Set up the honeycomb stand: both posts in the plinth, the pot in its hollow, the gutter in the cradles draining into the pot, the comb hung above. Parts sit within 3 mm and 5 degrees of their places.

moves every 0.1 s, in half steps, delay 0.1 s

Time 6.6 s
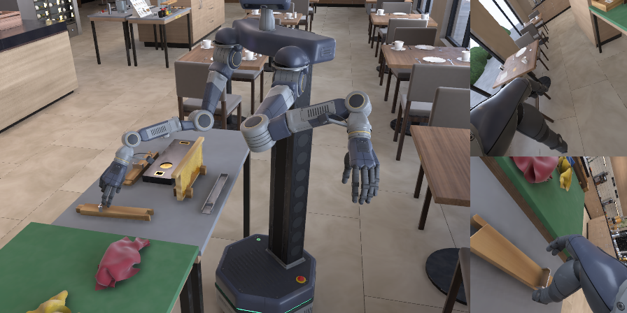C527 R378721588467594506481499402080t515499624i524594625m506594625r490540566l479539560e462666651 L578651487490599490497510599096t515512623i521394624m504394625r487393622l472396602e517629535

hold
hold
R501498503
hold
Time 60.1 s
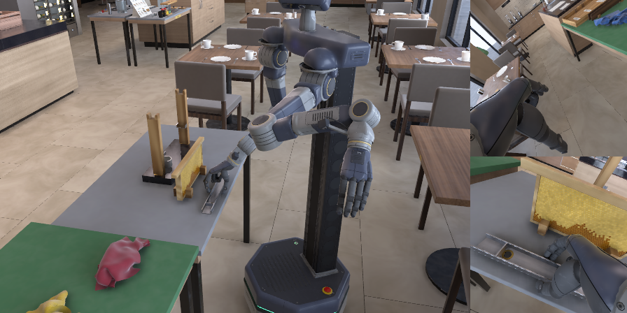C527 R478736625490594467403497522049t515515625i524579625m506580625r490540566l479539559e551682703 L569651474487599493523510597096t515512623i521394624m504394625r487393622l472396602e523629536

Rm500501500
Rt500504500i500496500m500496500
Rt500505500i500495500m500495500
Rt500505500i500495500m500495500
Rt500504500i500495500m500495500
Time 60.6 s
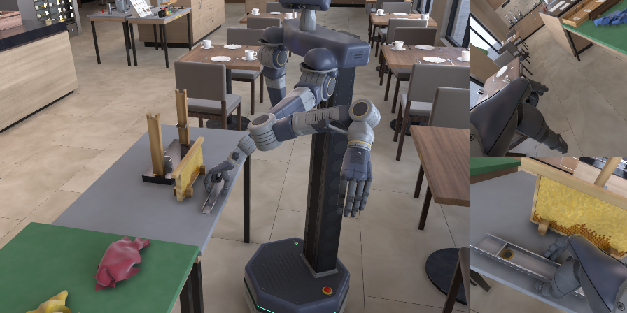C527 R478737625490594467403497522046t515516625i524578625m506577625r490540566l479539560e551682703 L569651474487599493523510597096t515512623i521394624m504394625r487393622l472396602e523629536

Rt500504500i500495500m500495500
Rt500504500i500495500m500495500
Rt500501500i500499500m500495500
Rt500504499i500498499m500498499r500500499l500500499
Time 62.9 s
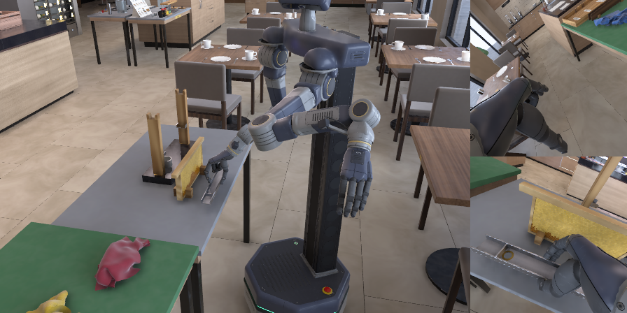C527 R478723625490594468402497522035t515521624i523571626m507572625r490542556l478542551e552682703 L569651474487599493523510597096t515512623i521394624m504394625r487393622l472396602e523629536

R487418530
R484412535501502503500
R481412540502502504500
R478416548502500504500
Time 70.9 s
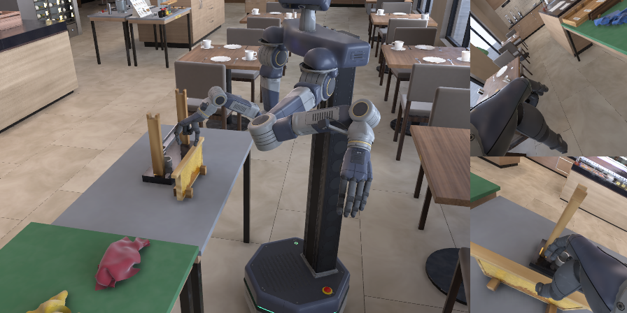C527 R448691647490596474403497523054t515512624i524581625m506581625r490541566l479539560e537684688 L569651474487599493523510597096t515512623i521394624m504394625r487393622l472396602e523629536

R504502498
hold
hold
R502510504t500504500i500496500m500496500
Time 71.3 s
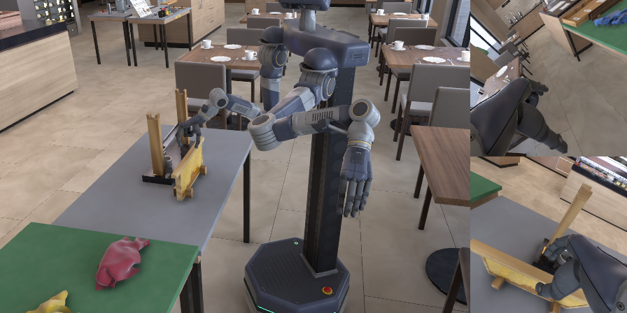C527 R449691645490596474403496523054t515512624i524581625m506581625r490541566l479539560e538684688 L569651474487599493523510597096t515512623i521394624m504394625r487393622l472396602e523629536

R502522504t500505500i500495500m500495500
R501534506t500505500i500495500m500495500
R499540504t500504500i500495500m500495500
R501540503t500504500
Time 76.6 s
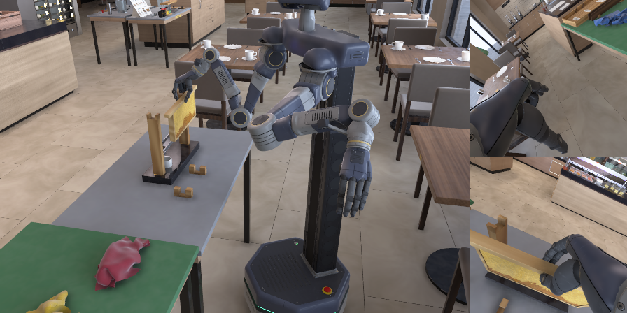C527 R438656691488595472403495525018t514530624i523563625m506563625r490543556l478542550e507675683 L569651474487599493523510597096t515512623i521394624m504394625r487393622l472396602e523629536

R483490511
R489492505500500500500
R496494502
hold
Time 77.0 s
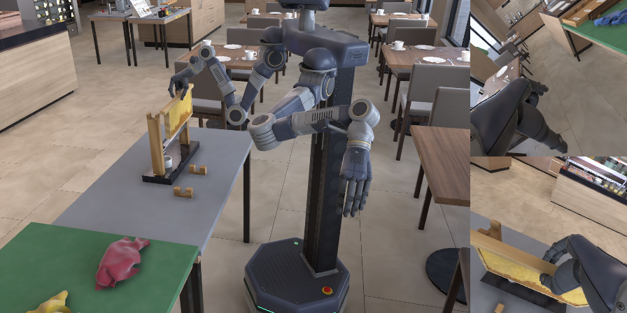C527 R434655693489596473403496525018t514530624i523563625m506563625r490543556l478542550e502672684 L569651474487599493523510597096t515512623i521394624m504394625r487393622l472396602e523629536

hold
hold
hold
hold
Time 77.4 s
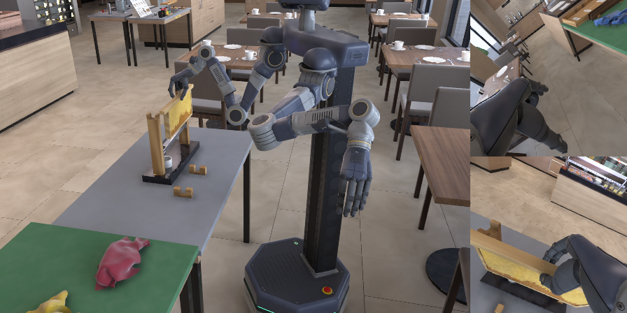C527 R434655693489596473403496525018t514530624i523563625m506563625r490543556l478542550e502672684 L569651474487599493523510597096t515512623i521394624m504394625r487393622l472396602e523629536

R504492501
hold
hold
hold
R501492503499502502500
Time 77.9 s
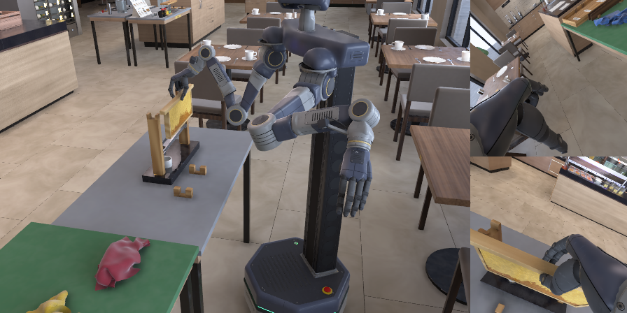C527 R435655693489596473403496525018t514530624i523563625m506563625r490543556l478542550e502672684 L569651474487599493523510597096t515512623i521394624m504394625r487393622l472396602e523629536

R496492507t506531487i498485495
R487494508497500501500
R480494508497500501500
R475494510499502502500
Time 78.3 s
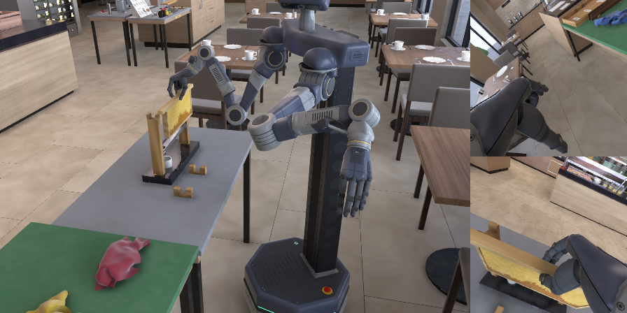C527 R433655693488595472403496526018t515530624i523563625m506563625r490543556l478542550e501672684 L569651474487599493523510597096t515512623i521394624m504394625r487393622l472396602e523629536

R472492510
R472492510
R475492510e483490493
R483492508
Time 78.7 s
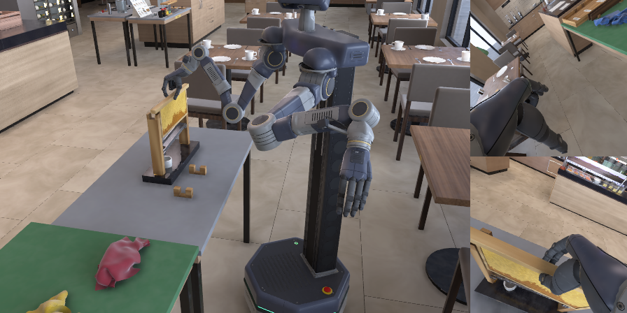C527 R426655695488595471404496527018t515529624i523563625m506562625r490543556l478542550e498670684 L569651474487599493523510597096t515512623i521394624m504394625r487393622l472396602e523629536

R489492505
R495494504
hold
hold
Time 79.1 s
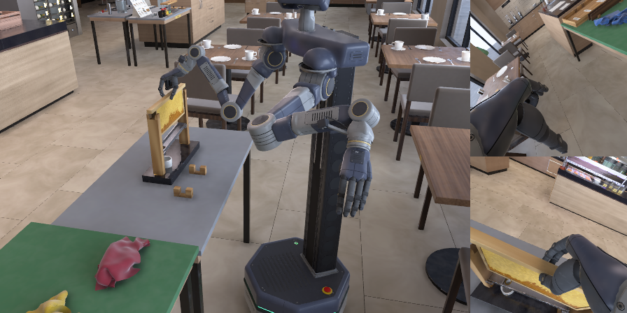C527 R422655696488595471404496527018t515530624i523563625m506562625r490543556l478542550e496668684 L569651474487599493523510597096t515512623i521394624m504394625r487393622l472396602e523629536

hold
R503492502499498502500
R503494502
R505498503499496502500
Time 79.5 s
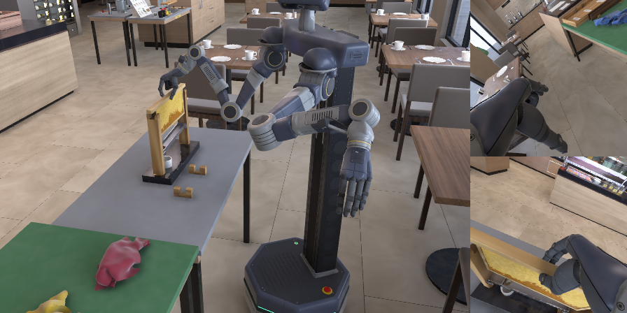C527 R422655696488595471404495526018t516529624i523563625m506562625r490543556l478542550e496669684 L569651474487599493523510597096t515512623i521394624m504394625r487393622l472396602e523629536

R505500503499494502500
R503500502
R503500502
R504504501
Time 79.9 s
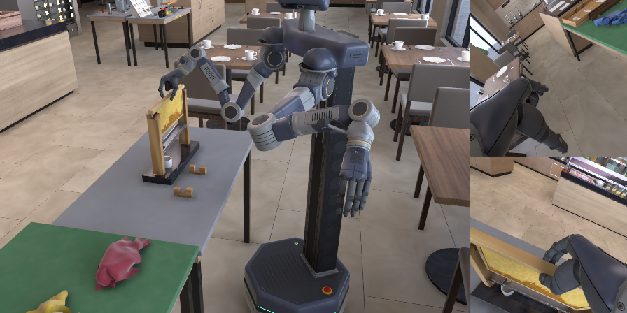C527 R422656696488595470403495523018t515529624i523563625m506562625r490543556l478542550e497669684 L569651474487599493523510597096t515512623i521394624m504394625r487393622l472396602e523629536

R504504501
R503504502
R503504502t503531487
R503504502
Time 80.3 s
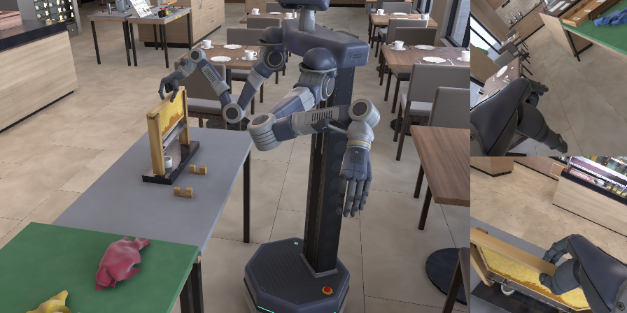C527 R423659696488595470403495523018t516529624i523563625m506562625r490543556l478542550e499670684 L569651474487599493523510597096t515512623i521394624m504394625r487393622l472396602e523629536

R503504502
R503504502
R503504502
R502502501
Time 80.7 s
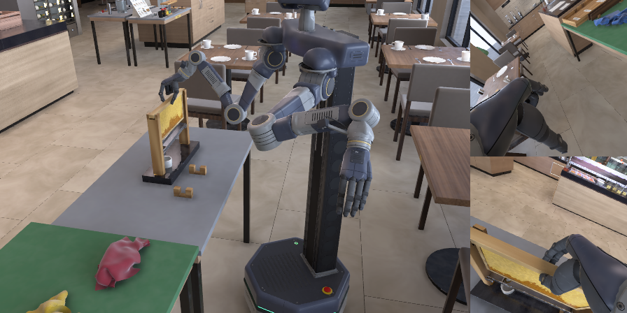C527 R423661696488595470403495523018t515530624i523563625m506562625r490543556l478542550e500672684 L569651474487599493523510597096t515512623i521394624m504394625r487393622l472396602e523629536

R503502499
R504500501
hold
hold
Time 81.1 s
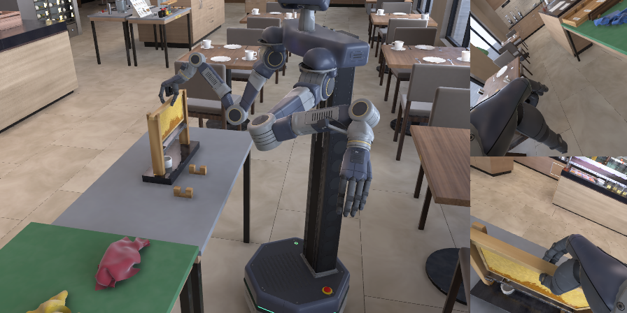C527 R422663696488595470403495523018t515530624i523563625m506562625r490543556l478542550e502672684 L569651474487599493523510597096t515512623i521394624m504394625r487393622l472396602e523629536

R503500502t503524492i499488496m500488495
Rt501508498i500496499m500496499
R503500502500498500500t500499500i500501500m500501500
Rt500498500i499502500m499502500
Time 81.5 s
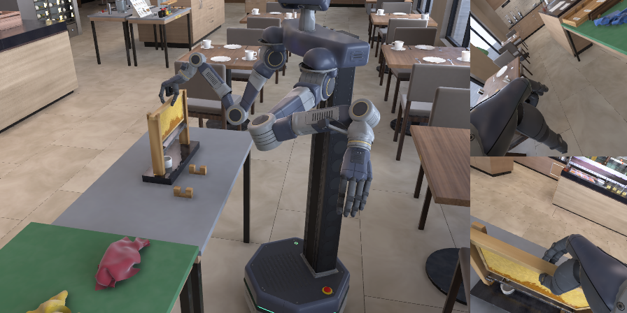C527 R423663696487595470403494523020t515529624i524563625m506563626r490543556l478542550e502673684 L569651474487599493523510597096t515512623i521394624m504394625r487393622l472396602e523629536

R502500501500500500500t500497500i499503500m500503500
Rt500496500i500504500m500504500
Rt500493500i500508500m500508500r500500503l500499503
Rr500499504
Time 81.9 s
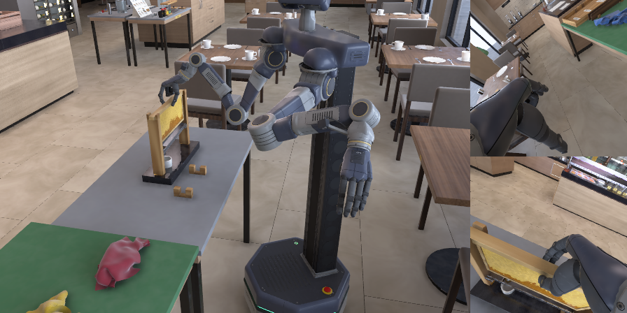C527 R423663696487595470403494523028t515525624i523568626m506568626r490543556l478542551e502673684 L569651474487599493523510597096t515512623i521394624m504394625r487393622l472396602e523629536

Ri500504500r500498507l501498506
Rr500499504l501499503
Rm501500500r500500504
R502492501r500500502l500500502
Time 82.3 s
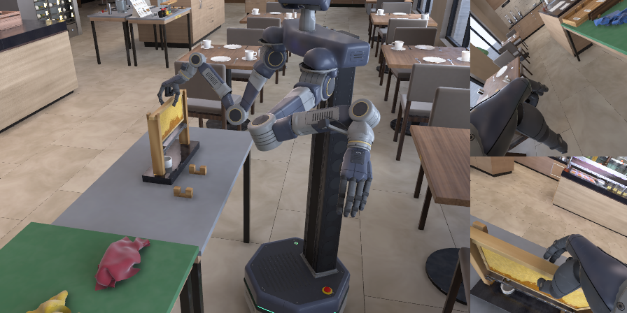C527 R423663696487595470403494523038t515520624i523573626m506573626r490541562l478540556e502673684 L569651474487599493523510597096t515512623i521394624m504394625r487393622l472396602e523629536

R503482502r500500502
R502468504r500500502
R502458504499500502500l500500502
R504458505499498509500r500499501
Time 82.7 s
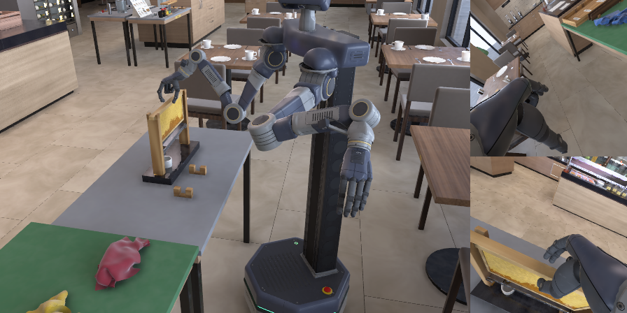C527 R423658696487595470403494523038t515520624i523573626m507573626r490541565l478539558e499671684 L569651474487599493523510597096t515512623i521394624m504394625r487393622l472396602e523629536

R506462506499498516500r500499501l501500501
R513470509496496524500
R523476515493494529500
R536476521492496531500
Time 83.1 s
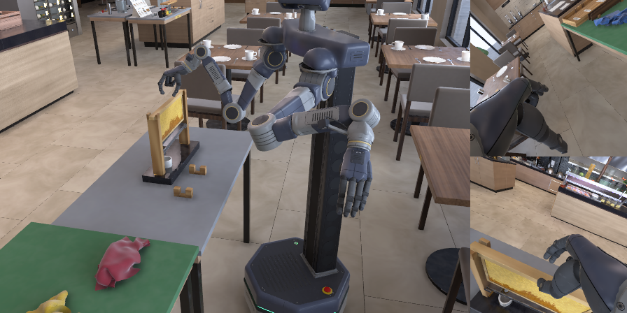C527 R424650697475591468404481521038t515520624i523573626m507573626r490540566l479539559e499670685 L569651474487599493523510597096t515512623i521394624m504394625r487393622l472396602e523629536

R548474525492498531500
R562474526492500523500
R572476528493504514500
R572486533493508503500
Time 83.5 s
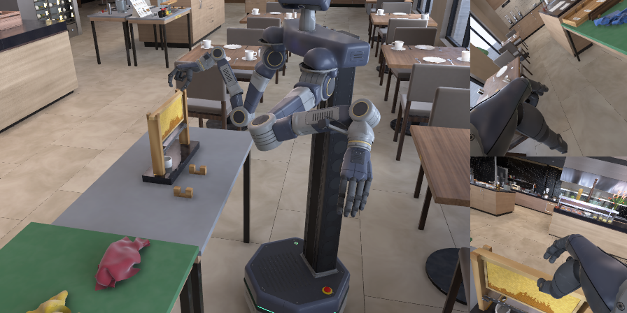C527 R435644702457582463410463522038t515520624i523573626m507573626r490540566l479539559e508676686 L569651474487599493523510597096t515512623i521394624m504394625r487393622l472396602e523629536

R562498541497510493500
R543506555500504488500
R523512563500498486500
R510510554502496487500
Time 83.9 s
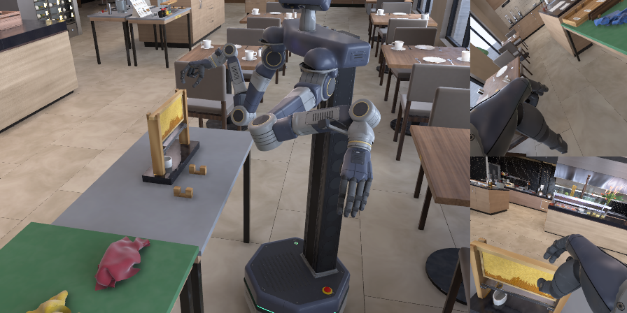C527 R447644712459584464409467526038t515520624i523573626m507573626r490540566l479539559e509677690 L569651474487599493523510597096t515512623i521394624m504394625r487393622l472396602e523629536

R504506538503496492500
R503502521
hold
R502498501501500498500
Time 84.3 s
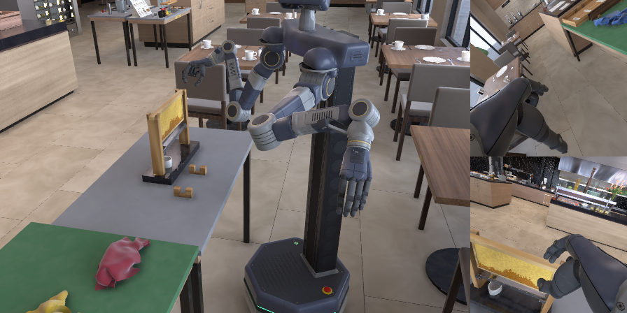C527 R447645719464586464407471524038t515520624i523573626m507573626r490540566l479539559e503674695 L569651474487599493523510597096t515512623i521394624m504394625r487393622l472396602e523629536

hold
R501500503
hold
hold
hold
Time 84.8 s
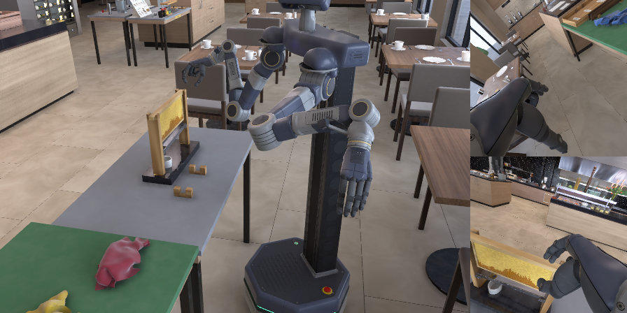C527 R447645719465586464407472524038t515520624i523573626m507573626r490540566l479539559e503673695 L569651474487599493523510597096t515512623i521394624m504394625r487393622l472396602e523629536

R501500503
hold
hold
hold
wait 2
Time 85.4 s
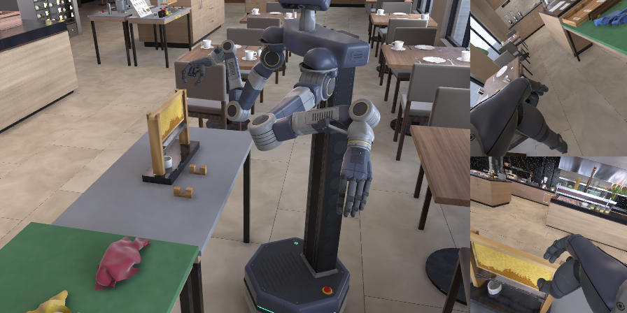C527 R447646719465586464407472524038t515520624i523573626m507573626r490540566l479539559e503673695 L569651474487599493523510597096t515512623i521394624m504394625r487393622l472396602e523629536

hold
hold
hold
hold
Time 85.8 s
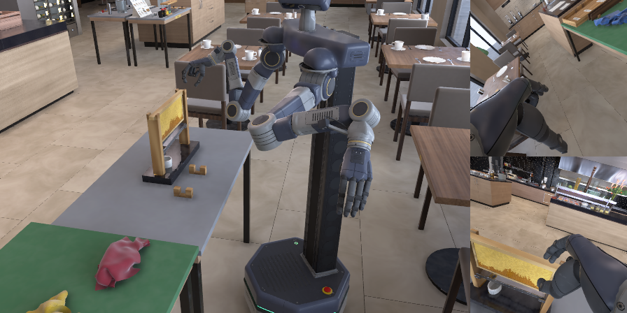C527 R447645719465586464407472524038t515520624i523573626m507573626r490540566l479539559e503673695 L569651474487599493523510597096t515512623i521394624m504394625r487393622l472396602e523629536

done
